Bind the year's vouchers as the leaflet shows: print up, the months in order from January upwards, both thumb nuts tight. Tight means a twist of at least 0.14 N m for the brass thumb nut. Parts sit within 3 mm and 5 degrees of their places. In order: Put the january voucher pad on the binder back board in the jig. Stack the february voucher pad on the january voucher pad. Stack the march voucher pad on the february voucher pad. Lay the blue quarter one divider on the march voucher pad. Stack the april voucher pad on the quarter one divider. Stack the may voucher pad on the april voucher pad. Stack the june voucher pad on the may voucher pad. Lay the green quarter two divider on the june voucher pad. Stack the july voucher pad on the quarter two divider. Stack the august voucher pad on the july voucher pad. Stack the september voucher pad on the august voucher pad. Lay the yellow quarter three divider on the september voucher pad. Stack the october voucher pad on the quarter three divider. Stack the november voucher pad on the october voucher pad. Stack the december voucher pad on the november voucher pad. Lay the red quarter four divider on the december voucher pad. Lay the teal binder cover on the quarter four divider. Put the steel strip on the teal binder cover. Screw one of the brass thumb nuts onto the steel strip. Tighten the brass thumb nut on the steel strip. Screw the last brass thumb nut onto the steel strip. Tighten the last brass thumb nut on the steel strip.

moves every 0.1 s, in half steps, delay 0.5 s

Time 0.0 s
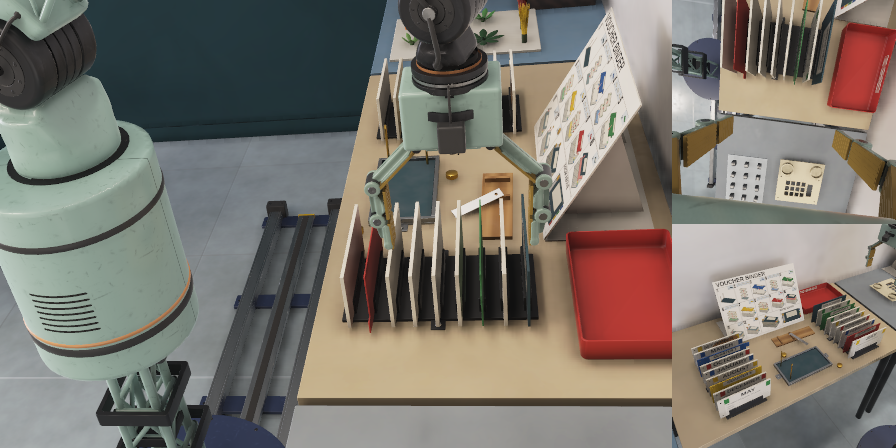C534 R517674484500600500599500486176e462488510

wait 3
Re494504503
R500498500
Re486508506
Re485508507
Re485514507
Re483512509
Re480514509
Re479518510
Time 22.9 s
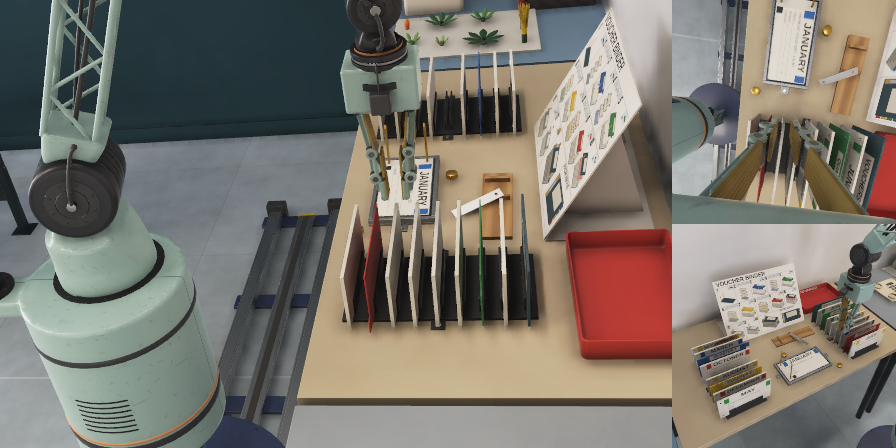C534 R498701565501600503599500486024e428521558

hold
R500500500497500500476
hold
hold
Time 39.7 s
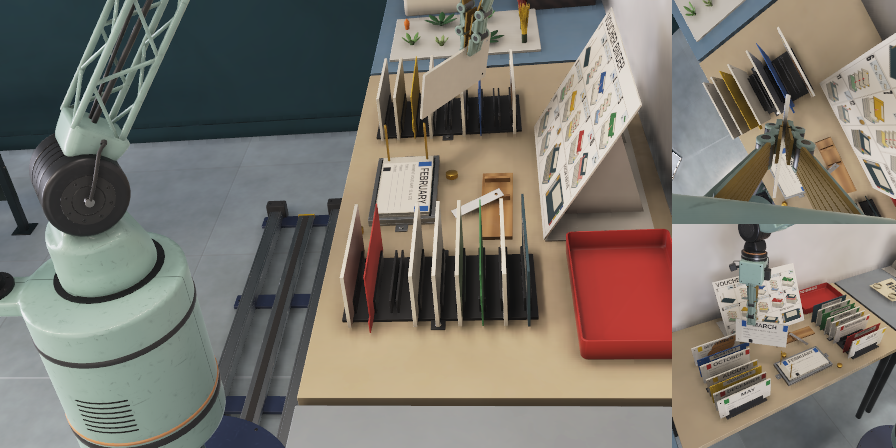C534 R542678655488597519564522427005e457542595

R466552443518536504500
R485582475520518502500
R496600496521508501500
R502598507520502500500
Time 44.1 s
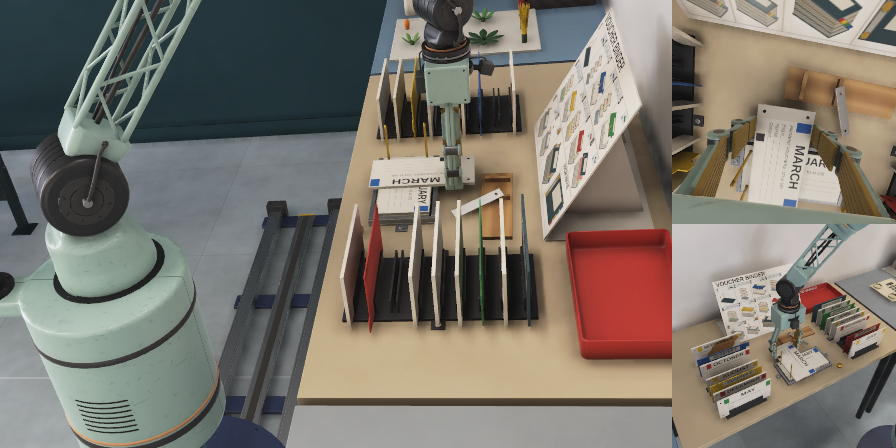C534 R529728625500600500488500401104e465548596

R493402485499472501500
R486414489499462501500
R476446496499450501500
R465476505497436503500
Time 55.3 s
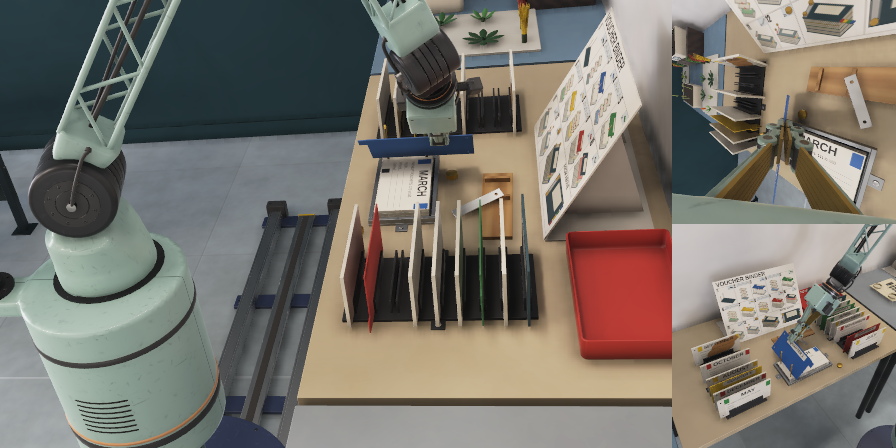C534 R522709621508576564489565424001e461538562

R500498500497500500540
R500500503496500502540
R500508506490500502540
R500518506483500503540
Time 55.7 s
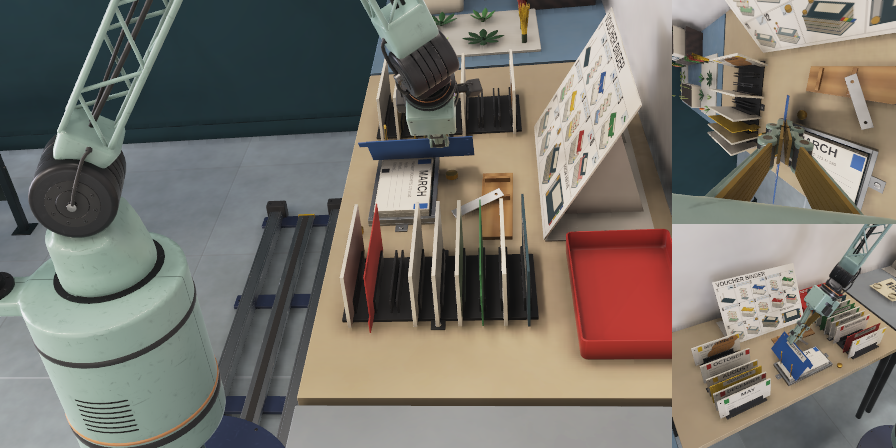C534 R522709621509577564489564424001e462539562

R500528511475500503540
R502536516468500505540
R502540521465500505540
R503542523465500502540
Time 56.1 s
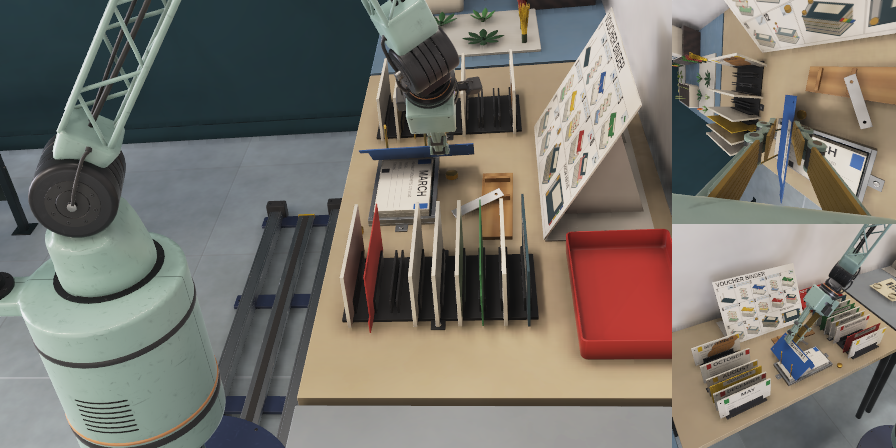C534 R522709621509578562489563423039e461539563

R505540518466500504537
R507530510468500502500
R511520503469498504500
R511514500470498502500
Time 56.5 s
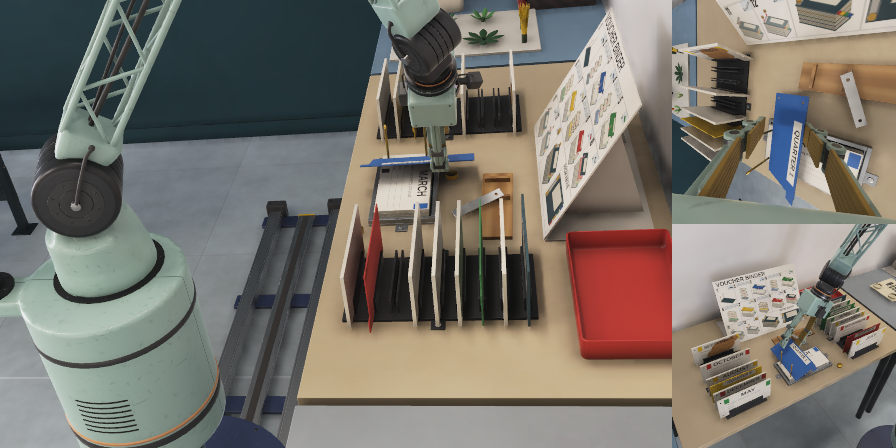C534 R522715623505588548488548413082e460539570

R516518498469498504500
R518520495468498502500
R520516494472498501500
R514508494479498499500
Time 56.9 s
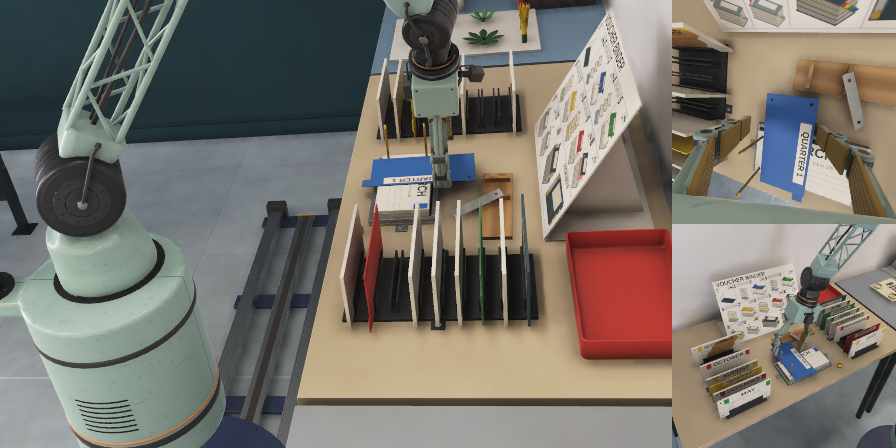C534 R524723626503596527487527405126e461541582

R508504497
R501502499494500500500
R500500500
hold
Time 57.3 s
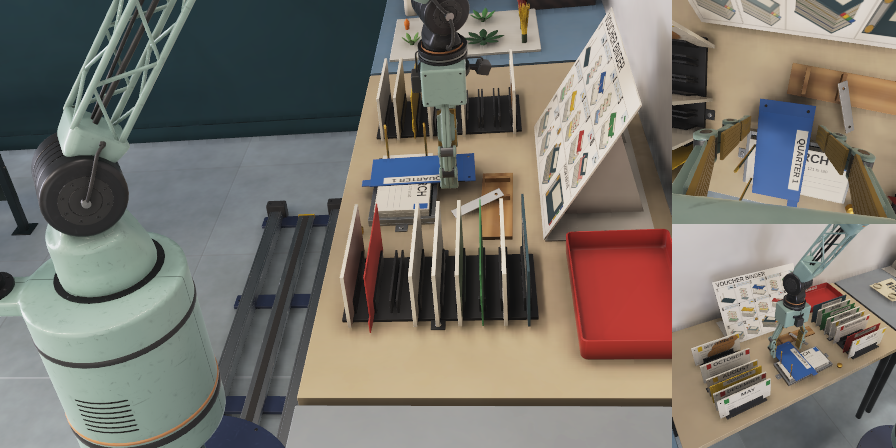C534 R527726626500600507488507401126e463545592

hold
hold
R500500500500500500466
hold
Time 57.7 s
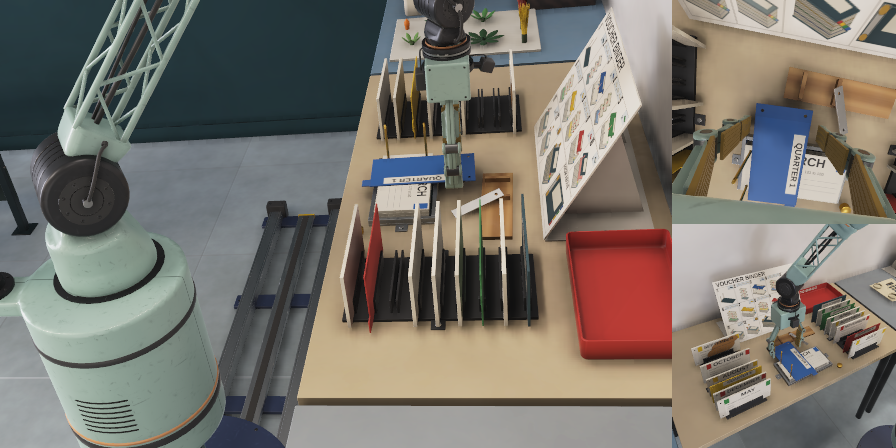C534 R529727625500600500489500401126e464547596

hold
hold
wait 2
R500494500
R500478497500496500500
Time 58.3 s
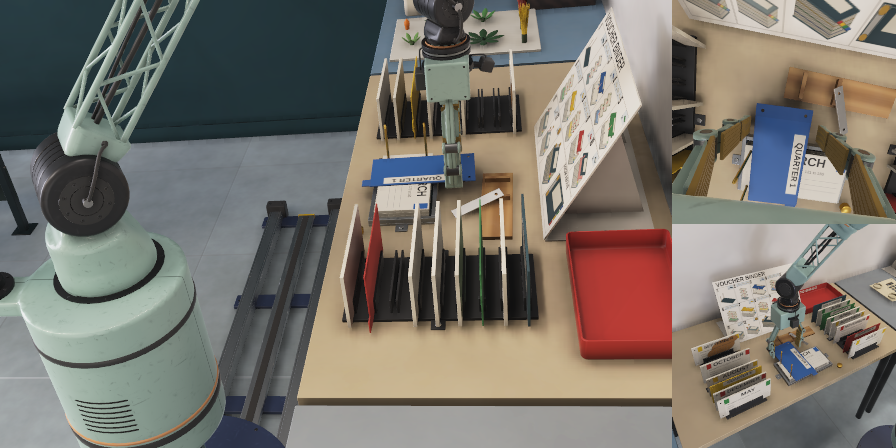C534 R529727625500600500489500401125e464547596

R498454493500492500500
R497422486500484500500
R494406483500474500500
R487414485499462501500
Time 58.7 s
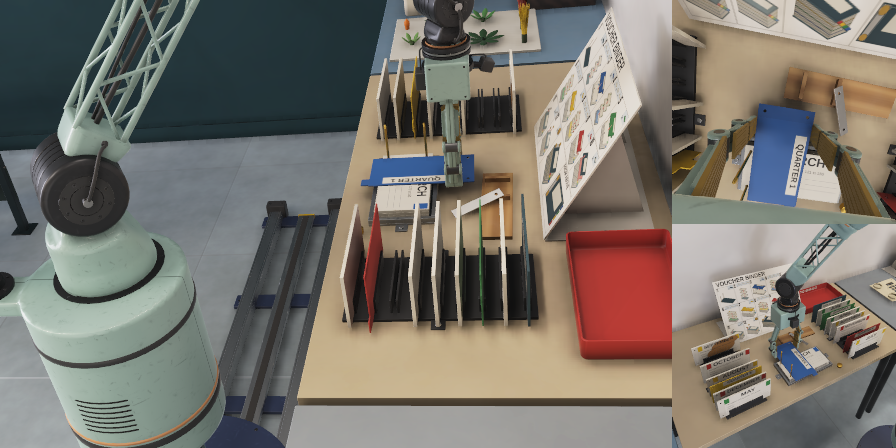C534 R529727625500600500489500401104e464547596

R479440493499452501500
R468470502499440501500
R458492509499430501500
R455504515499426501500
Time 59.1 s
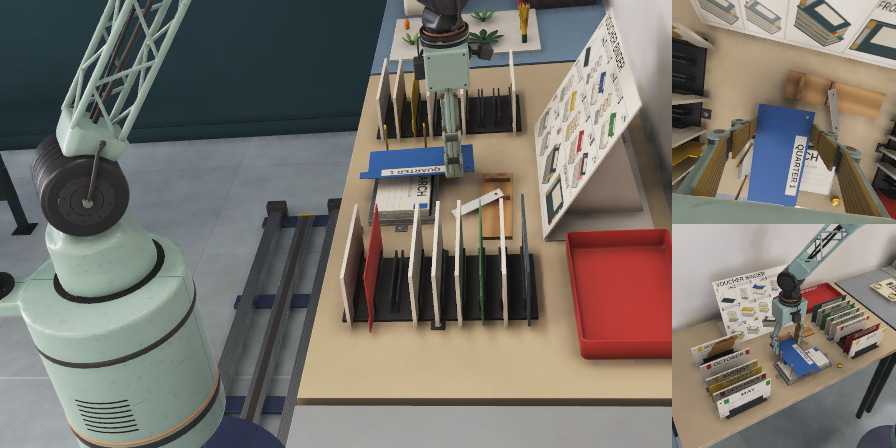C534 R528718624501600500495500400104e459542593

R454504517500426503500
R454500514500426503500
R455502512500424503500
R455502512500428503500
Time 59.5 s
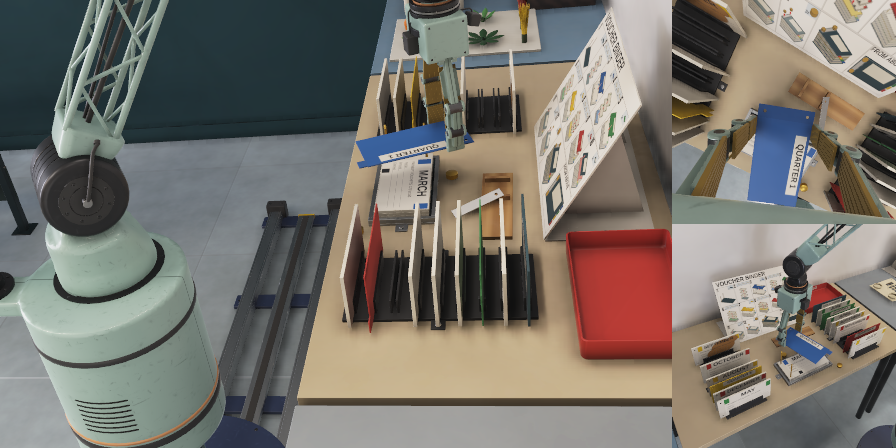C534 R524704622501600500528500404104e448535589

R461504512500434503500
R468502511500448503500
R478500509500464500500
R487498505500476500500
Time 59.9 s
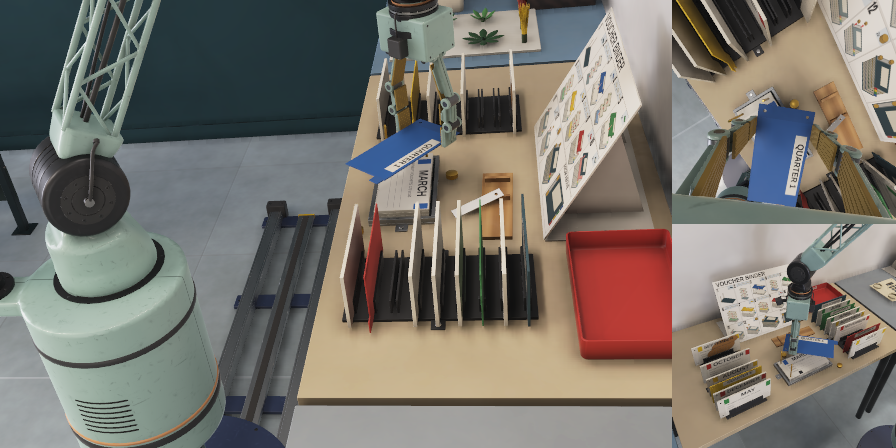C534 R515705625501600500574499433104e443532590

R492498503501484501500
hold
hold
hold
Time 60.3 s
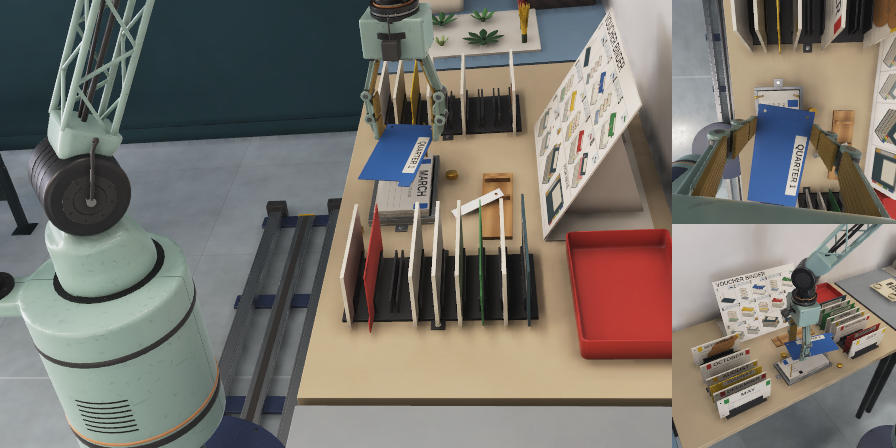C534 R507706627500600500596500474104e439531591

hold
hold
hold
hold
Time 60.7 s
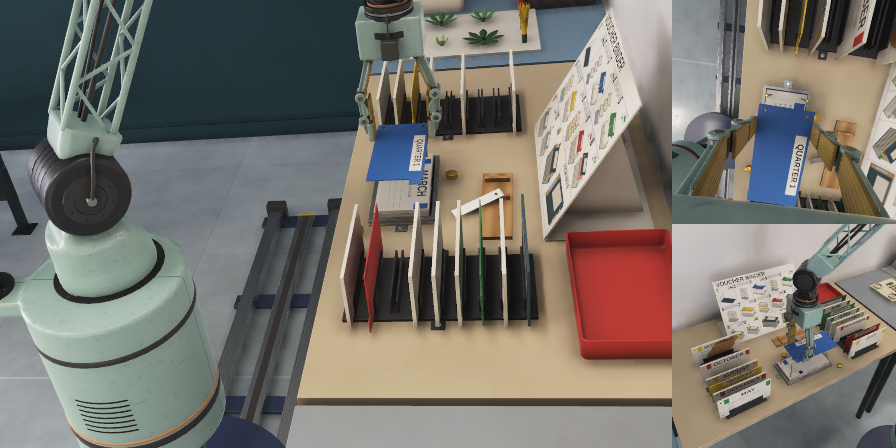C534 R504705628500600500599500486104e438530592

R502500513500498500500
R504500528499496501500
R504500537497496500500
R506502534
R503510520501498499500
R502520507
R500528500
